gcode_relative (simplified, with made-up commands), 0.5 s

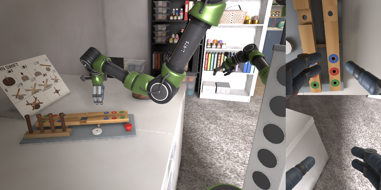R 482 -329 146, 68 -18 -71, -26 -97 0, 59, tips 0 -39 145, 12 37 146, -12 37 146. L 539 461 112, 0 0 -100, 84 -54 0, 38, tips 0 28 145, 12 -27 146, -12 -27 146. Base. Camera -390 728 511, 81 -45 -37, -49 -87 -1

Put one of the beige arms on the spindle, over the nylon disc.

T1 G91 G1 X0.0 Y0.3 Z0.0 A0.0 B0.0 C0.0 S60.1
T2 G91 G1 X-22.6 Y45.7 Z-21.6 A0.0 B0.3 C5.5 S37.5
